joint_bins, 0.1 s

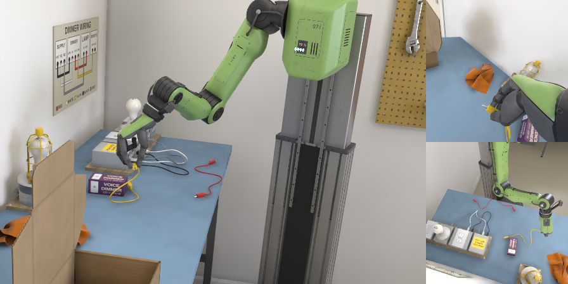R joints 14 21 101 -89 55, 535 -327 171, 7 15 -99, 61 -79 -8, 6, tips 14 34 125, 24 55 126, 7 56 125, -10 42 57. Torso joints 833. Base. Camera 1736 499 701, -86 -42 -30, -46 88 9

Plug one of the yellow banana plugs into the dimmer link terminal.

115 134 145 116 152 0 128 128 128 128 128 128 128 128 128 128 128 128 128 128 128 128
